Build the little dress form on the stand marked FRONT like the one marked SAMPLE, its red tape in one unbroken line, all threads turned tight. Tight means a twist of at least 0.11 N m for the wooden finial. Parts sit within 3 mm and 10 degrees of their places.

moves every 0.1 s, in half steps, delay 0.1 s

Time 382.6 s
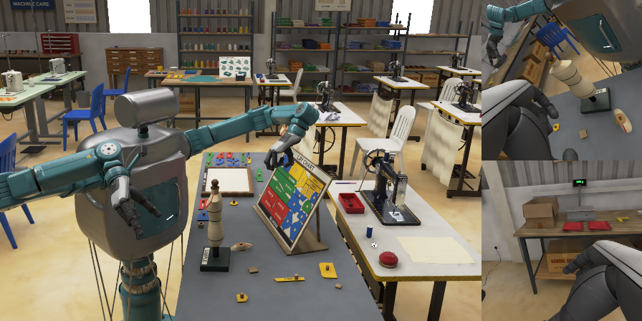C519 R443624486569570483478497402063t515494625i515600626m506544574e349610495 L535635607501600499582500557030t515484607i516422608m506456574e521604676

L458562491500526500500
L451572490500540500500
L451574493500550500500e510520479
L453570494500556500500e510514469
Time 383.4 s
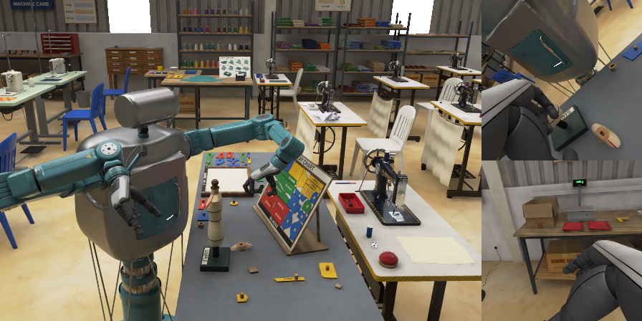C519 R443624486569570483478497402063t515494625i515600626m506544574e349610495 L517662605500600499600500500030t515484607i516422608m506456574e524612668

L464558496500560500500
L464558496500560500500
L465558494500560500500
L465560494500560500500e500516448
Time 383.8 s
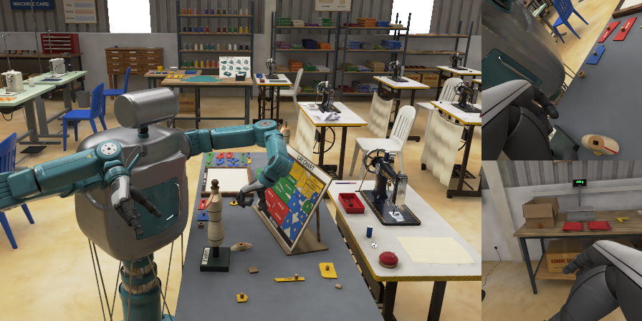C519 R443624486569570483478497402063t515494625i515600626m506544574e349610495 L510675604500600499590500457030t515484607i516422608m506456574e526616659

L465562494500560500500
L463564495501560498500
L463568495501556498500
L463572495500546500500
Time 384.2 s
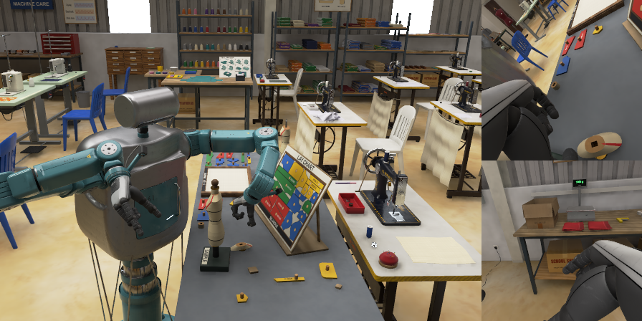C519 R443624486569570483478497402063t515494625i515600626m506544574e349610495 L502688603500600500563500422030t515484607i516422608m506456574e525621647

L464570496500534500500e491532458
L474556496498518499500
L487538497
L496518499
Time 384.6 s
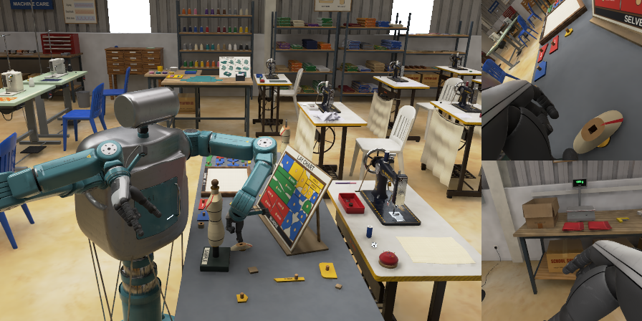C519 R443624486569570483478497402063t515494625i515600626m506544574e349610495 L495702602500600500541500409030t515484607i516422608m506456574e523628638

hold
L500500500
hold
L502500501
L506504505
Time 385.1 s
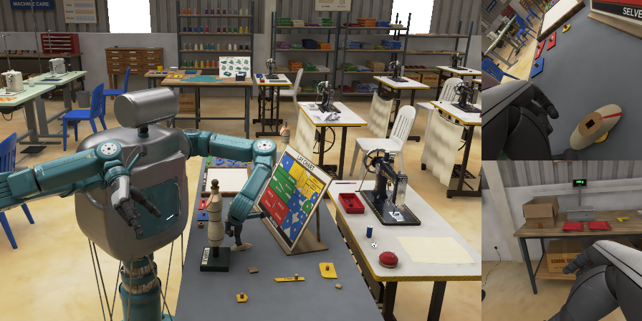C519 R443624486569570483478497402063t515494625i515600626m506544574e349610495 L494705601501600500541500409030t515484607i516422608m506456574e523630637

L513510509500502500500
L521518512502504501500
L525526514502504501500
L518532510500504500500
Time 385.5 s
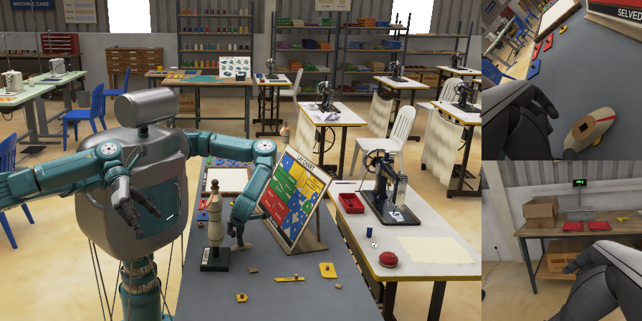C519 R443624486569570483478497402063t515494625i515600626m506544574e349610495 L497707603500600500540500408030t515484607i516422608m506456574e524631639

L509534505
L503530503
L500522500
L500510500
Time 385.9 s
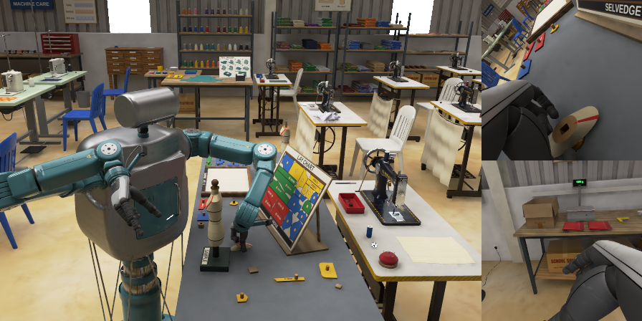C519 R443624486569570483478497402063t515494625i515600626m506544574e349610495 L500713605500600500538500407030t515484607i516422608m506456574e523634639

hold
L500500500
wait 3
L500502500
hold
hold
L500504500
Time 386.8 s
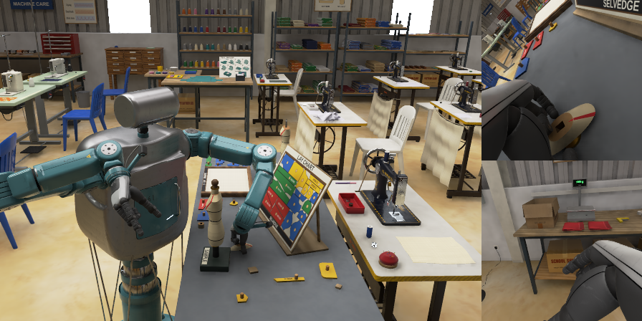C519 R443624486569570483478497402063t515494625i515600626m506544574e349610495 L500715605500600500538500407030t515484607i516422608m506456574e523635639

hold
Lt501500500
hold
Lt501498499i501503500
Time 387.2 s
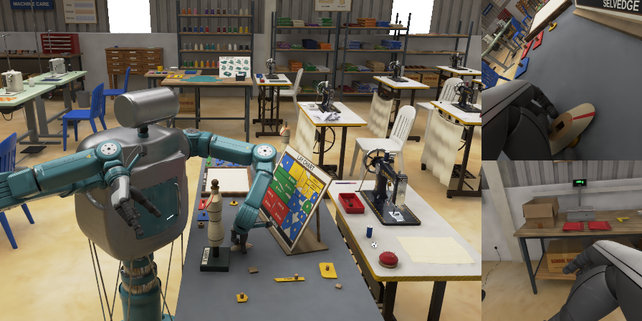C519 R443624486569570483478497402063t515494625i515600626m506544574e349610495 L500715605500600500538500407030t516484607i516421608m506456574e523635639

L500502500t501496499i501505500
Lt501495499
Lt500495500i500505500
Li500505500
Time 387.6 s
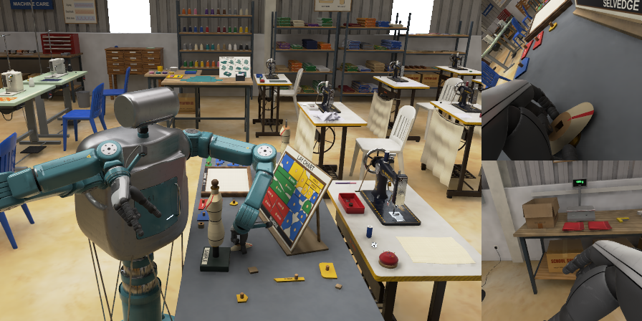C519 R443624486569570483478497402063t515494625i515600626m506544574e349610495 L500715605500600500538500407024t517480606i517426607m506456574e523635639

Lt499502500i500505500
Lt500503500i501505500
Lt500502500i500501500
Lt500498499i500501499m500500498
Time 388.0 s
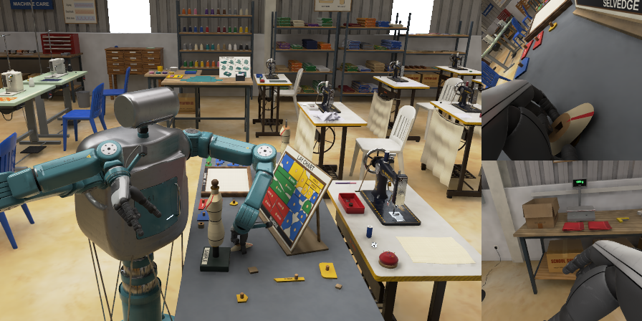C519 R443624486569570483478497402063t515494625i515600626m506544574e349610495 L500715605500600500538500407022t516481606i517432607m506456574e523635639

L500502500t500496499i500501499m500500497
Lt500496499i500503499m500500497
Lt501497500m500500497
Li501504500m500500497
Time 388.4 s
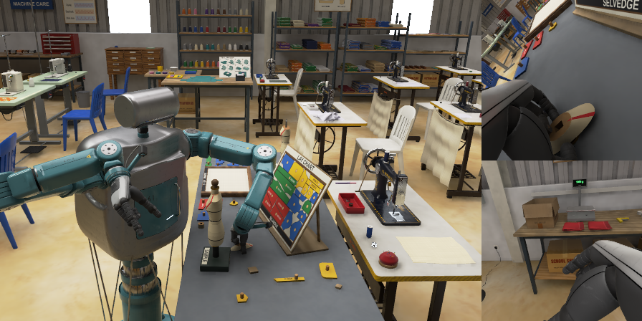C519 R443624486569570483478497402063t515494625i515600626m506544574e349610495 L500715605500600500538500407019t516478606i517431607m506456571e523635639

L500502500t500498500m500500497
Lm500500497
Lm500500497
hold
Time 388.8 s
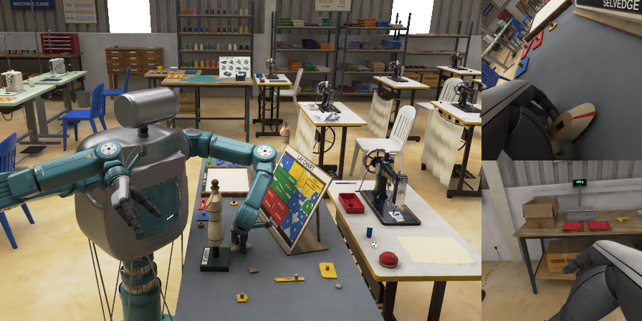C519 R443624486569570483478497402063t515494625i515600626m506544574e349610495 L500715604500600500538500407018t517477607i518432607m506456567e523635639

Lm500499498
L500502500
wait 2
L500498500
L500494500
L500488500
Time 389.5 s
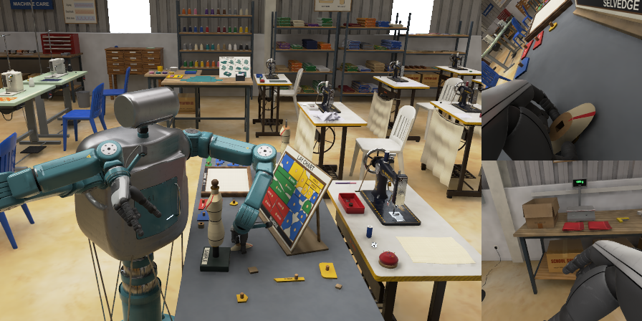C519 R443624486569570483478497402063t515494625i515600626m506544574e349610495 L500715604500600500538500407019t517477607i518432608m506455565e523635639

L500482500
L500482500
L502482501
L504470501500496500500
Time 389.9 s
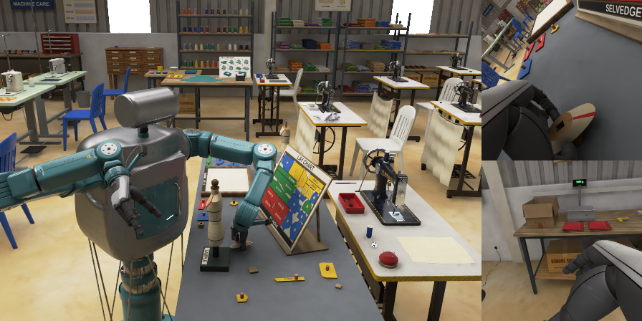C519 R443624486569570483478497402063t515494625i515600626m506544574e349610495 L500712605500600500538500407019t517477607i518432608m506455565e523634640

L509458502500490500500
L510450503500476500500
L515446504500464500500
L519442506502454501500e508468541
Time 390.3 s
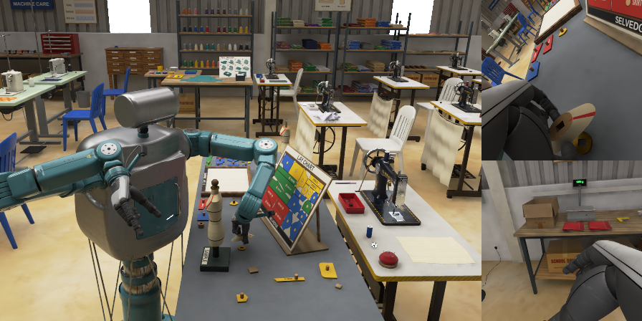C519 R443624486569570483478497402063t515494625i515600626m506544574e349610495 L501704605500600500546500411019t517477607i518432608m506455565e525630644

L522440505502446501500e506468545
L522442505500440500500e504474551
L520446507500440500500e502478554
L520448507500440500500e499480557
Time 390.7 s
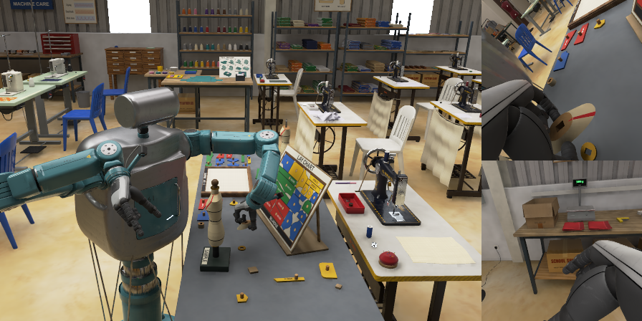C519 R443624486569570483478497402063t515494625i515600626m506544574e349610495 L505691606500600500576500435019t517477607i518432608m506455565e526624653

L522448505500440500500e497482556
L523450507500440500500e496482551
L523450507502440501500e493484554
L523450507500440500500e490484555
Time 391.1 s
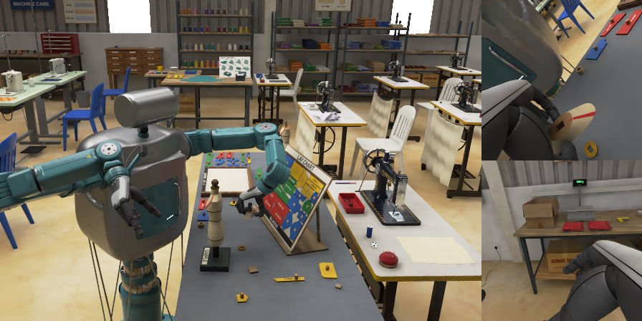C519 R443624486569570483478497402063t515494625i515600626m506544574e349610495 L510680607500600500597500474019t517477607i518432608m506455565e526619665

L525452508500442500500e489488553
L525452508500442500500e486486554
L525452508500440500500
L528450508500440500500
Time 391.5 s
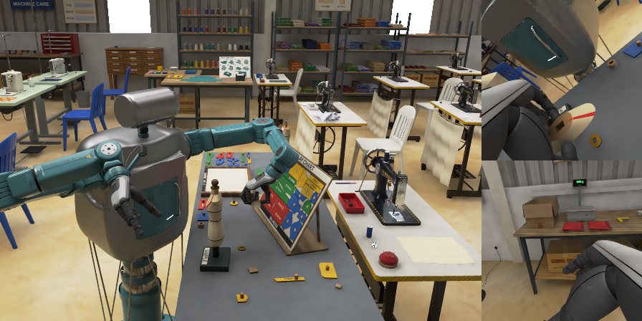C519 R443624486569570483478497402063t515494625i515600626m506544574e349610495 L515670609500600501598500518019t517477607i518432608m506455565e523616677

L529452509500442500500
L529450509500442500500
L529450509500442500500
L532448509500442500500
